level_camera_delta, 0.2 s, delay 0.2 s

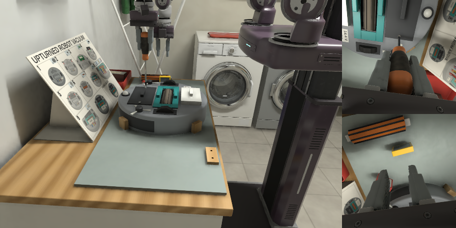R -30 267 1129, 0 100 0, 100 0 -5, 32. L -90 191 911, 0 100 0, -100 0 8, 30. Base. Camera 436, 1 46 89, 100 -3 0

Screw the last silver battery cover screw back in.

R500500500500500500500 L501500502500390500491 B500500500
